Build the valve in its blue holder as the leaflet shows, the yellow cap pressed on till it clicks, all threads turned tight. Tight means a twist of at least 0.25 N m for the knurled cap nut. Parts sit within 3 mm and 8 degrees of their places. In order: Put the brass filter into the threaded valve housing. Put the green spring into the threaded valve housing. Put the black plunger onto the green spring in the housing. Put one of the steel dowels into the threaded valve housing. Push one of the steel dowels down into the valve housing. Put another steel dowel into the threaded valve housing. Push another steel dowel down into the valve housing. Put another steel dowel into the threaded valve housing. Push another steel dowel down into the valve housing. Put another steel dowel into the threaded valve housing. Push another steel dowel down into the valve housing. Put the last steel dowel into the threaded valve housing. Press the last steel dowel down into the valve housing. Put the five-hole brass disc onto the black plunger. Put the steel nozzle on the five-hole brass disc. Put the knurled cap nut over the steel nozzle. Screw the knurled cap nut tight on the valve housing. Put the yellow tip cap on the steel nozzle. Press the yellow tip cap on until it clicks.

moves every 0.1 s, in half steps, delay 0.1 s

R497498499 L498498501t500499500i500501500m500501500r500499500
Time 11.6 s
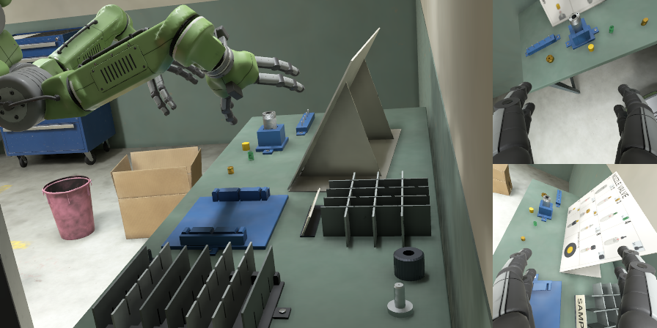C519 R501561536543559568589462476126t518426647i518574647m482574647r482426647e400543505 L448578652560580497452533419126t518574647i518426647m482426647r482574647e361551599

R497500493501504502500t500506500i500494500m500494500r500506500 Lt500494500i500506500m500506500r500494500
R495502482503510503500t500512500i500489500m500489500r500511500 Lt500488500i500512500m500512500r500488500
R492504467504520505500t500511500i500489500m500489500r500511500 L497500499t500489500i500512500m500512500r500488500
R490506452505528507500t500509499i500490499m500490499r500510499 Lt500491500i500511500m500511500r500489500
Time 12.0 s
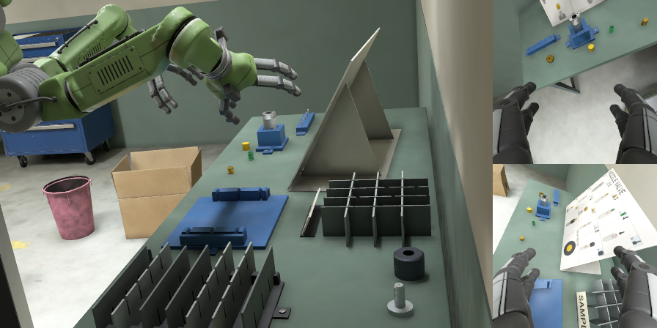C519 R501562533546559567589464471114t518435647i518565647m482565647r482435647e399543505 L448578652560580497451533419114t518565647i518435647m482435647r482565647e361551599

R490508446505530509500t500506500i500489500m500489500r500511500 Lt500494500i500511500m500511500r500489500
R491510443506532510500t500505500i500489500m500489500r500511500 Lt500495500i500511500m500511500r500489500
R490512442506534510500t500505500i500488500m500488500r500512500 Lt500495500i500511500m500511500r500489500
R490510442506534510500t500507500i500489500m500489500r500511500 Lt500493500i500511500m500511500r500489500
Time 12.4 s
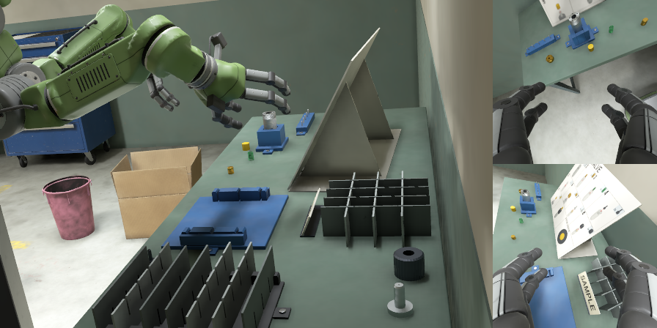C519 R499564521556560557581472449093t518443647i518552647m482552647r482448647e392545504 L448578652560580497451533419092t518556647i518448647m482448647r482552647e361551599

R490510442506534510500t500508500i500489500m500489500r500511500 Lt500492500i500511500m500511500r500489500
R490510440508536510500t500508500i500488500m500488500r500512500 Lt500491500i500512500m500512500r500488500
R490510440508536510500t500508500i500488500m500488500r500512500 Lt500491500i500512500m500512500r500488500
R490510442506534510500t500509500i500488500m500488500r500512500 Lt500491500i500512500m500512500r500488500
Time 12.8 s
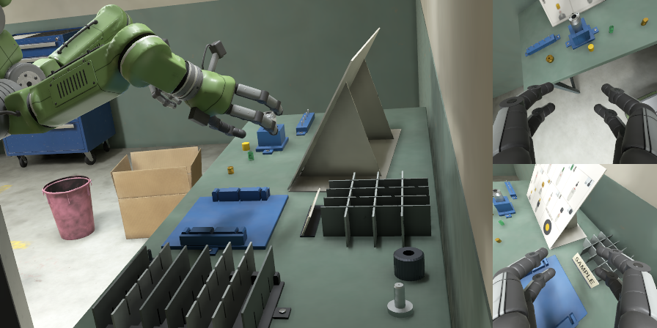C519 R497567507565562545567482428070t518453647i518539647m482539647r482461647e386547503 L448578652560580497451533419069t518547647i518462647m482462647r482538647e361551599

R490510440506534510500t500509500i500488500m500488500r500512500 Lt500492500i500512500m500512500r500488500
R490510440506534510500t500511500i500488500m500488500r500512500 Lt500490500i500512500m500512500r500488500
R490510440506534510500t500512500i500487500m500487500r500513500 Lt500488500i500506500m500506500r500494500
R490510440506534510500t500512500i500494500m500494500r500506500 Lt500488500i500505500m500505500r500495500
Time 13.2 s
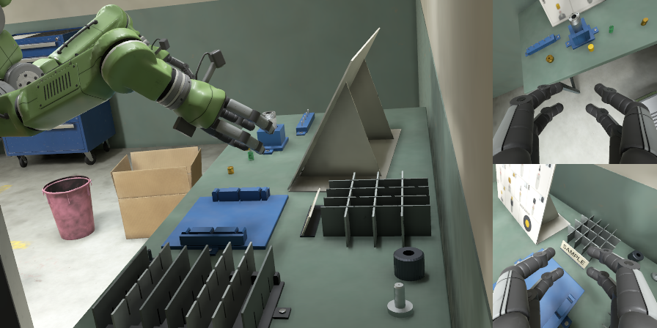C519 R496569494570565531547491412044t518465647i518525647m482525647r482475647e383547503 L448578652560580497451533419044t518535647i518475647m482475647r482525647e361551599

R489510442506534510500t500512500i500494500m500494500r500506500 Lt500491500i500502500m500502500r500498500
R489510444504532511500t500512500 Lt500490497i500517495m500517495r500483495
R491508454503526507500t500509497i500483494m500483494r500517494 Lt500497500i500501500m500501500r500499500
R493504466502520506500t500502500i500499500m500499500r500501500 Lt500493499i500507498m500507498r500493498
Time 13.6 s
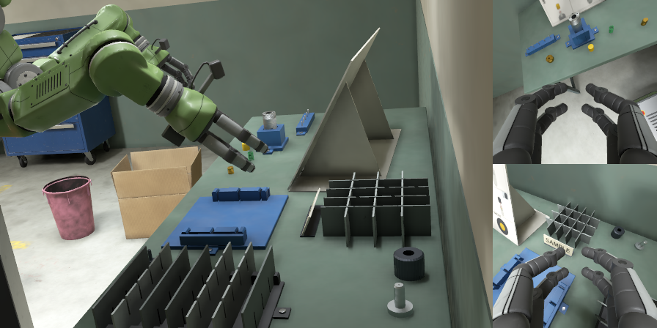C519 R494572481570569517525498403021t518480647i518517647m482517647r482483647e382546502 L448578652560580497451533419021t518522646i518485645m482485645r482515645e361551599

R495502481501512504500t500505499i500494498m500494498r500506498 Lt500500501i500493502m500493502r500507502
R497498493t500501501i500507502m500507502r500493502
hold
hold
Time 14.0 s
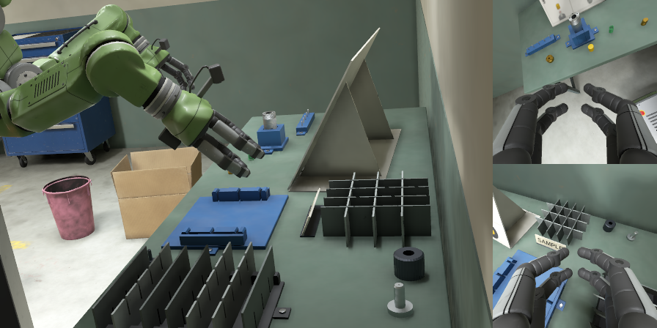C519 R493573477570571512518500402013t518484646i518513645m482513645r482487645e382546502 L448578652560580497451533419024t518521646i518481646m482481646r482519646e361551599

hold
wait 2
R496498501 L496498501
hold
hold
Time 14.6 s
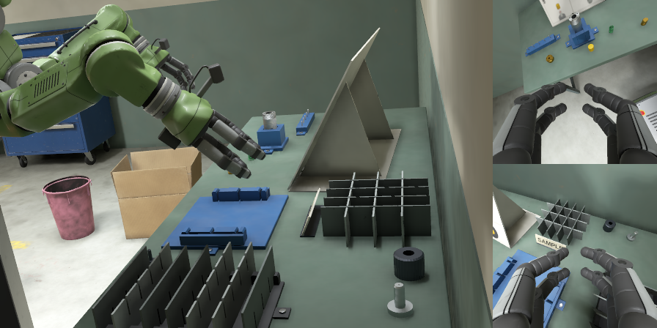C519 R493573477570571512518500402017t518484646i518517646m482517646r482483646e382546502 L448578652560580497451533419026t518521646i518479647m482479647r482521647e361551599

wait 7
B499500497
B494501484
B487502467
B482502452
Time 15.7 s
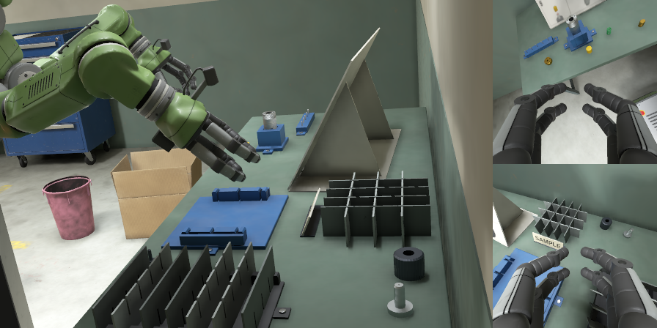C519 R489573473570571510515500401017t518484646i518517646m482517646r482483646e380546502 L450578649559580495449533421026t518521646i518479647m482479647r482521647e361551599

B480502447
B482502452
B487502465
B494501484
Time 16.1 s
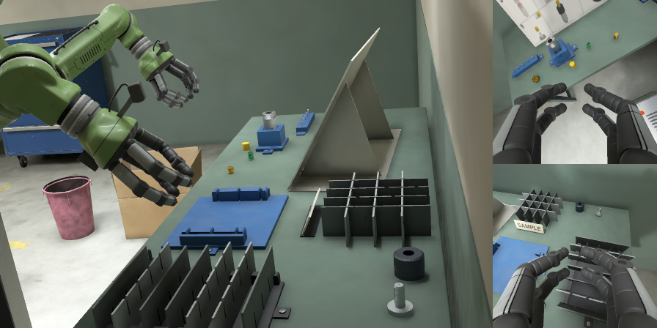C519 R465572454571570500500500400017t518484646i518517646m482517646r482483646e362546499 L452577634559580486438533429026t518521646i518479647m482479647r482521647e358551598

hold
hold
hold
hold
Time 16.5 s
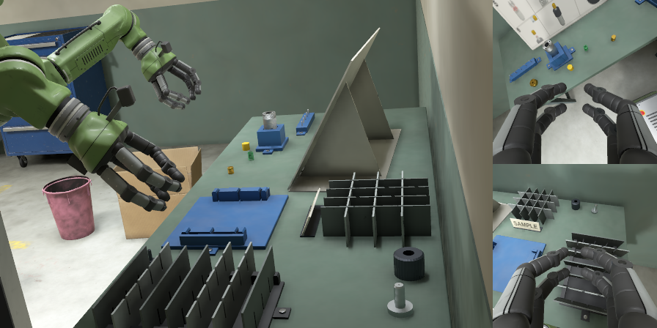C519 R464573453571571499498500400017t518484646i518517646m482517646r482483646e359546499 L454578633558580485437533430026t518521646i518479647m482479647r482521647e358551598

hold
hold
hold
hold
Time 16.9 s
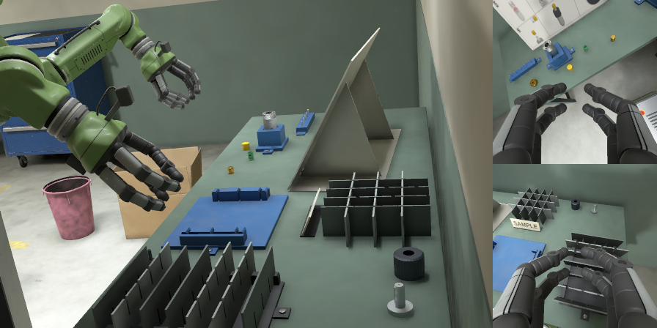C519 R463572453571571499498500400017t518484646i518517646m482517646r482483646e359546499 L453578633558580485437533430026t518521646i518479647m482479647r482521647e358551598

hold
L509506484496502501500
Re500498500 L517510466493506503500e507516512
L496498501500500500500e502502499
